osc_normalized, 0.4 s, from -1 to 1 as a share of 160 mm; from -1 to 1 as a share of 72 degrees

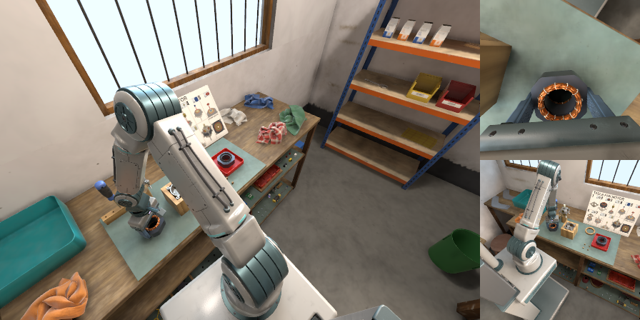R 471 148 38, 0 0 -100, -62 79 0, 80. Base. Camera -15 100 780, 53 -43 -73, -63 -77 0

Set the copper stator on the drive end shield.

[0.001, 0.000, 0.155, 0.000, 0.000, 0.000, -0.27, 0.000, 0.000, 0.000]
